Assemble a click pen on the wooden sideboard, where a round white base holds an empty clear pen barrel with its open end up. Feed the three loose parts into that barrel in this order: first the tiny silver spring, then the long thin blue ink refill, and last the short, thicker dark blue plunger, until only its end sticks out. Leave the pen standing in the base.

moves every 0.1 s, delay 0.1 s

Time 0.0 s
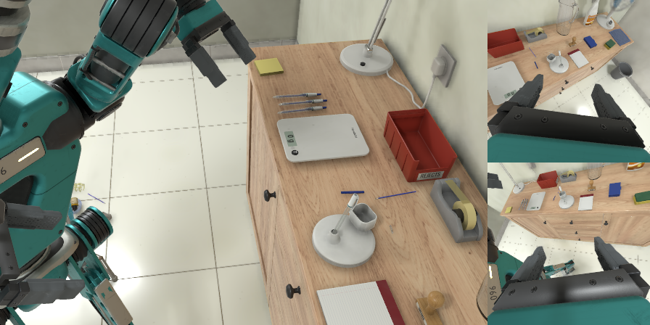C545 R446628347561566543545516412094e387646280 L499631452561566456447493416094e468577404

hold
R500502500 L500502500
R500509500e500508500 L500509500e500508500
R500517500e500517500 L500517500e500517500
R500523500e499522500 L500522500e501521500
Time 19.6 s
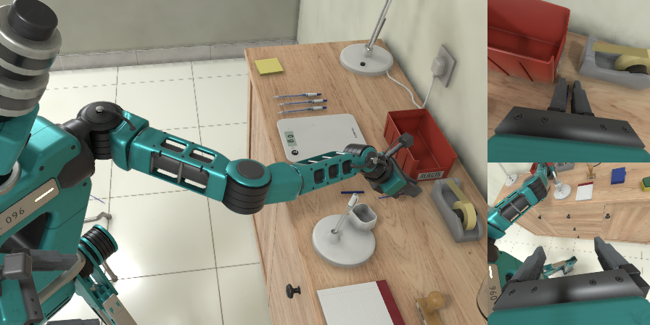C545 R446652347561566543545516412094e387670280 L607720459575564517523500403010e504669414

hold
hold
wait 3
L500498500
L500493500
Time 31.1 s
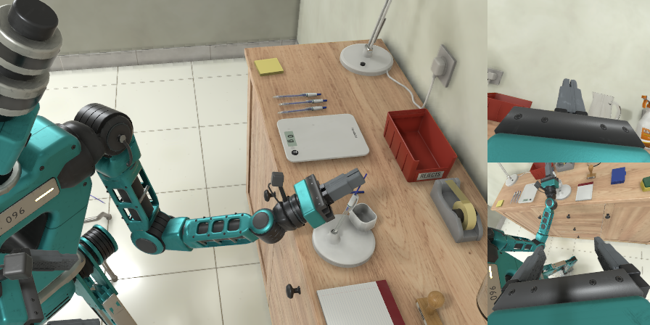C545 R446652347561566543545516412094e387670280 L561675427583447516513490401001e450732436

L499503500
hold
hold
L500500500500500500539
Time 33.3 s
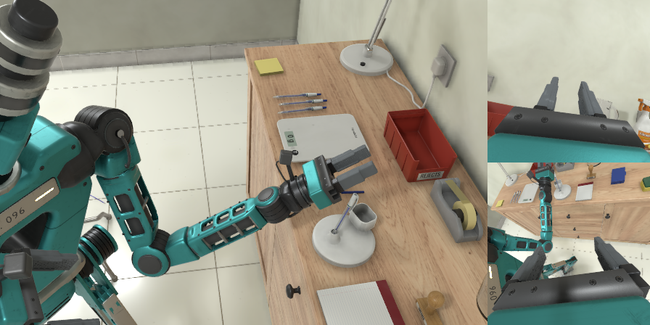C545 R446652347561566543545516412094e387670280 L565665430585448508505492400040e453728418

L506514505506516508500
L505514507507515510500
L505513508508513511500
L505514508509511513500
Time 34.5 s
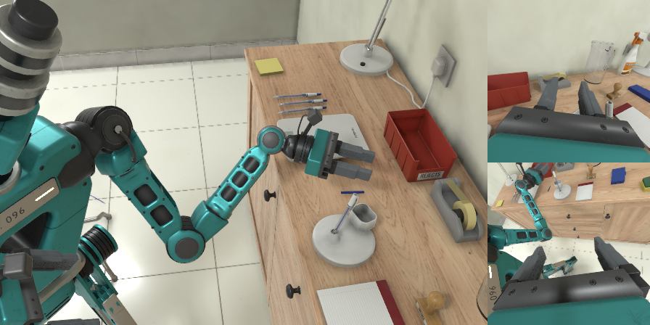C545 R446652347561566543545516412094e387670280 L571684442595512473471510405040e470723423

L503516513503493517500
L503516513502493517500
L503515514501492517500
L503515514501491517500
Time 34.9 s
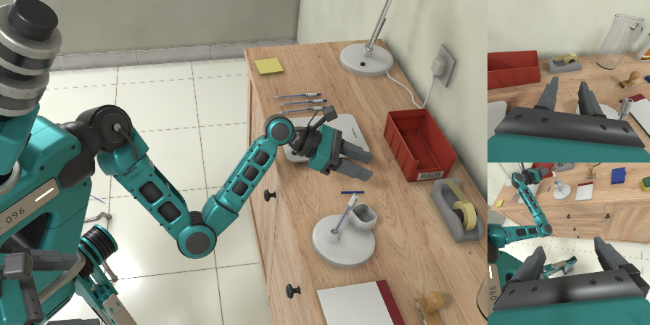C545 R446652347561566543545516412094e387670280 L572691448591537483479507403040e476719424

L502516514500491517500
L502516513499491517500
L502515513499491516500
L501516512499491515500
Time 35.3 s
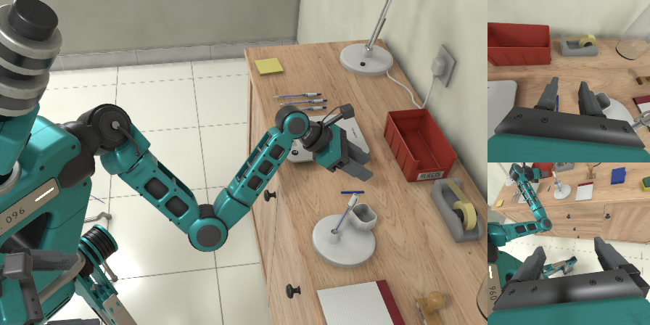C545 R446652347561566543545516412094e387670280 L573698454580560495491503400040e483714425

L501517511499492514500
L501518508499494511500e507493499
L500518506499496507500e503495493
L500515502499498503500e500497490
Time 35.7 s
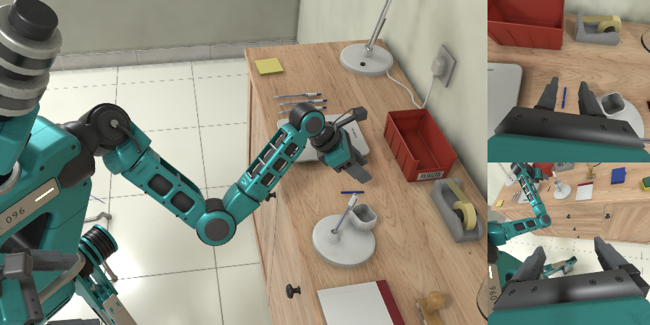C545 R446652347561566543545516412094e387670280 L574706458568573502502500400040e487710426

L500510501e499498491
L500506500
hold
hold
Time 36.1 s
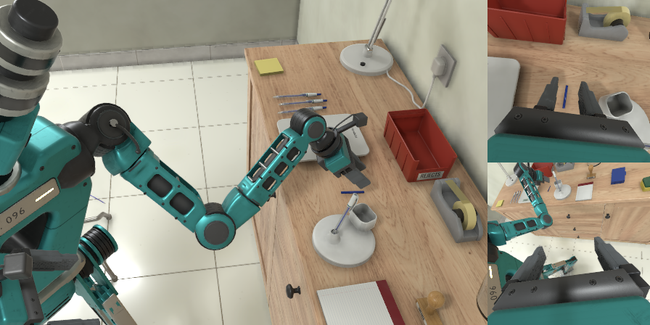C545 R446652347561566543545516412094e387670280 L574709459567574502503500400040e487709422

L500500500
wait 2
L501503500500500500476
L501507500
L502513500
L503518500
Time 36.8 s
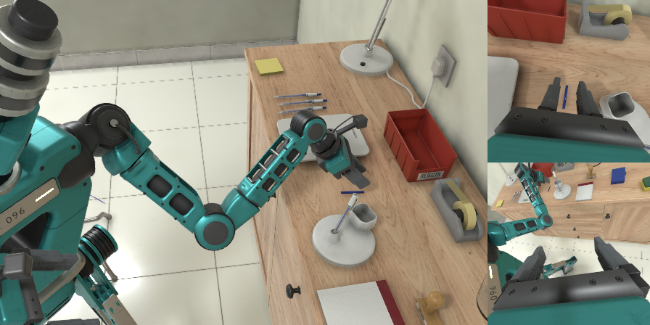C545 R446652347561566543545516412094e387670280 L574711459567574502503500400029e486710422

L503518500
L503516500
L502512500
L501508500
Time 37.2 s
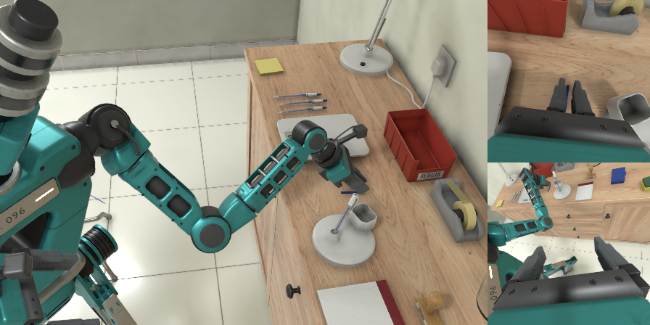C545 R446652347561566543545516412094e387670280 L575718459567574502503500400016e484712422

L501504500
L501502500
hold
L500501501500500500484
hold
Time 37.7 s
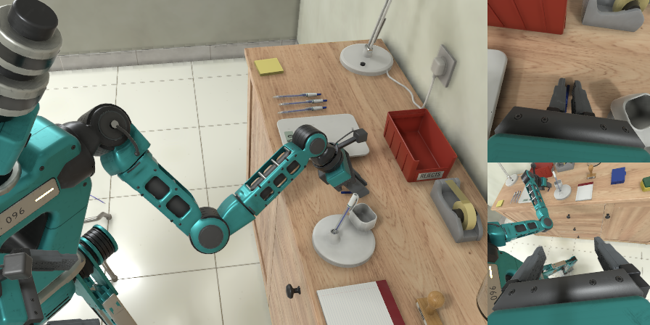C545 R446652347561566543545516412094e387670280 L576721459567574502503500400016e484712422

hold
hold
hold
hold
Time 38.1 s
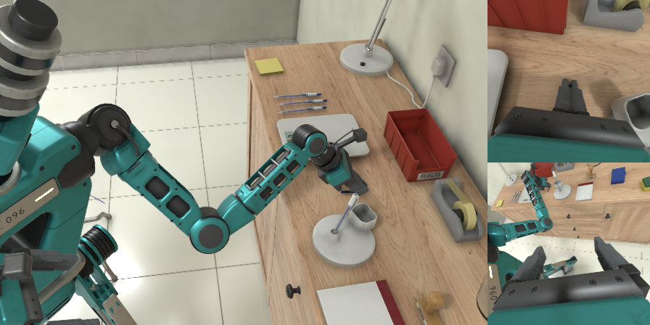C545 R446652347561566543545516412094e387670280 L576721459567574502503500400005e484712422

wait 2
L500498499
L500493499
L501484500
L500477501
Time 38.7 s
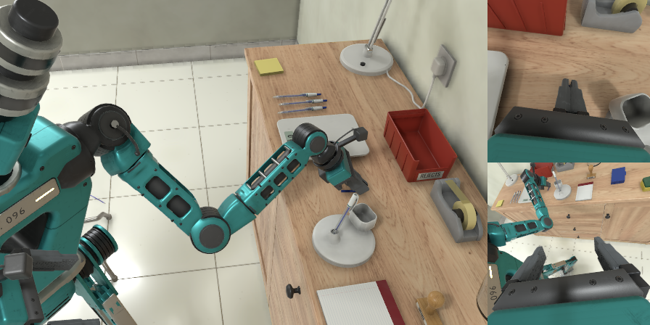C545 R446652347561566543545516412094e387670280 L576719459567574502503500400004e484712422

L500474499499500499500e509491502
L500474497498501498500
L499476493496502495500
L499478487493504492500
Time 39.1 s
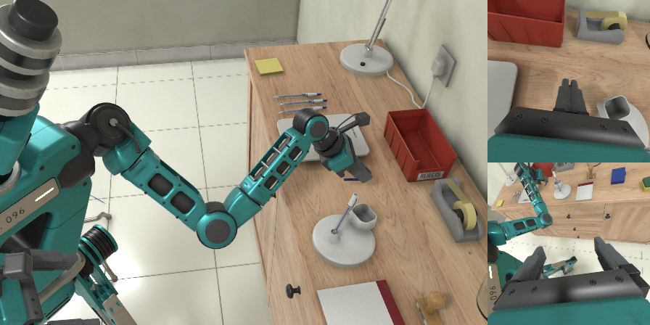C545 R446652347561566543545516412094e387670280 L576709458568573501503498400004e488708422

L499479483491505489500
L498479482490506487500
L498479481489506487500
L498478480489506487500
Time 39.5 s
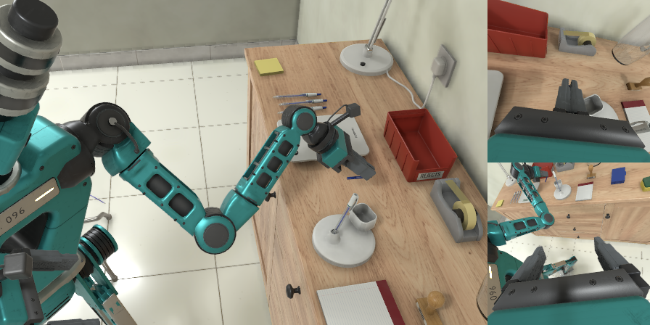C545 R446652347561566543545516412094e387670280 L575698451579559485493484402004e487707417

L497478480490507486500e494501490
L497478481491507486500
L497479482491507486500
L496478481491508486500
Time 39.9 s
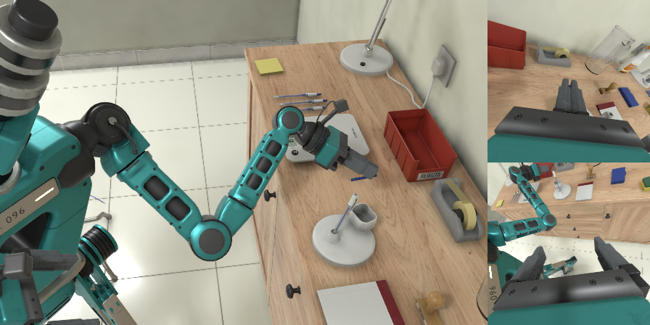C545 R446652347561566543545516412094e387670280 L574688442587538469478473406004e485706412

L496478481492508486500
L496477481493508486500
L496478481493509486500
L495478481493509487500
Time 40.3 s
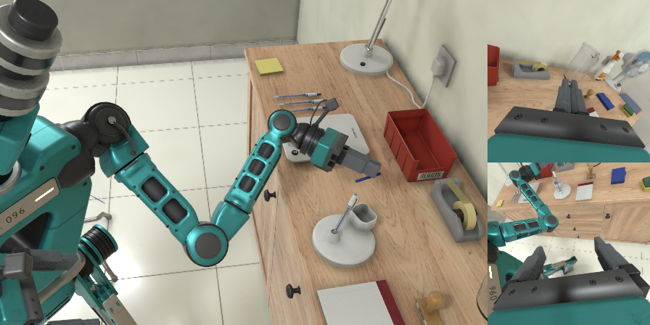C545 R446652347561566543545516412094e387670280 L572680435588517457463469412004e483705408

L494481483494509488500
L494486484495508489500
L495494488496506492500
L495501492498504495500
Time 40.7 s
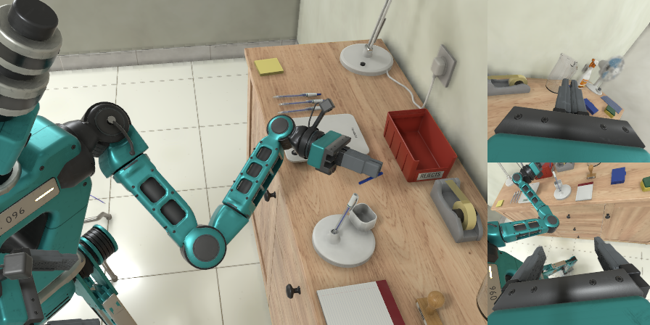C545 R446652347561566543545516412094e387670280 L569671426582495444445470422004e482704405

L496505495499503497500
L498506497
L499504499
hold
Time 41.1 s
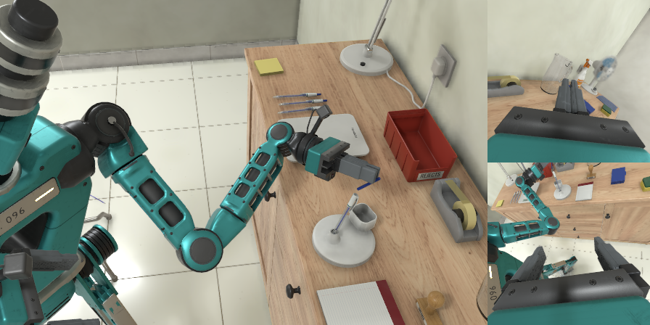C545 R446652347561566543545516412094e387670280 L568673424580491441441471425004e480706404

hold
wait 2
L499503500
L498505500
L498506500
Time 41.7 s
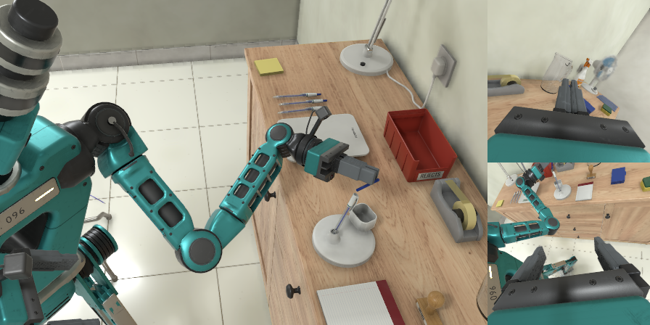C545 R446652347561566543545516412094e387670280 L568673424580491441441471425004e480706404

L499506500
L499504499
L500503499
L501502499
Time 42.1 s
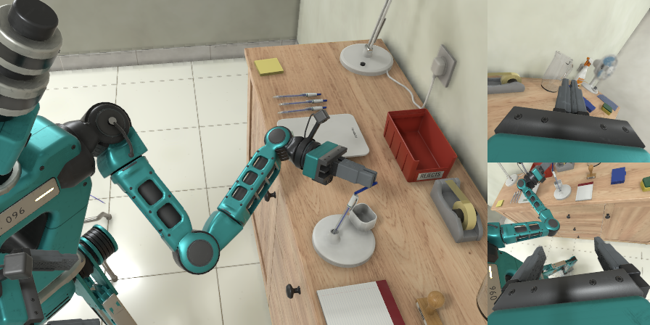C545 R446652347561566543545516412094e387670280 L567675424580491441441471424004e479707404

L501503498500500500500
L500502499499499498500
L499502500496498496500
L497501502493497492500
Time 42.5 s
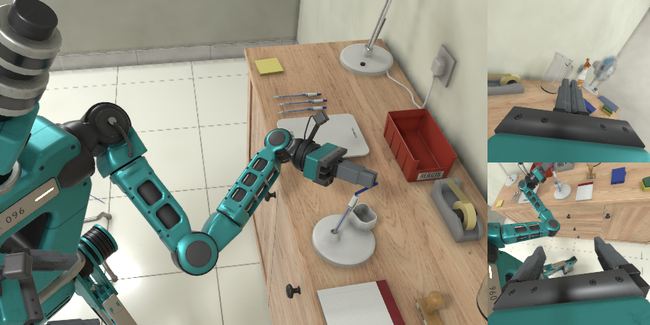C545 R446652347561566543545516412094e387670280 L567675424581487442441471424004e478707403

L495500504491496489500
L494501505490495487500
L493501506490495487500
L493503506490495489500
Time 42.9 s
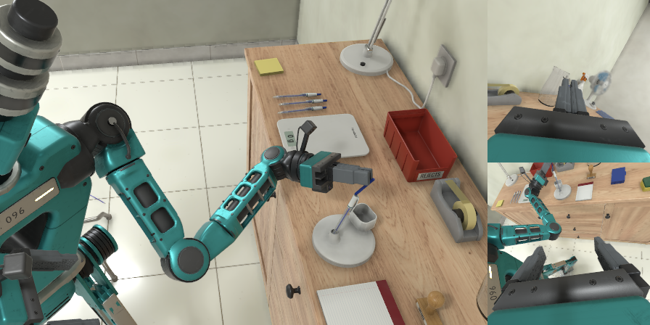C545 R446652347561566543545516412094e387670280 L565674426580465451441472424004e474708399

L493504505492496490500
L495505503494497493500
L497506502496498496500
L498507500498499499500
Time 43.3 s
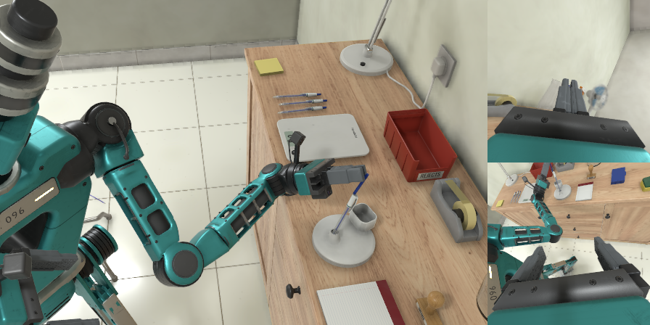C545 R446652347561566543545516412094e387670280 L563674428576448461441471424004e470707396

hold
hold
hold
L501504500
L502500500
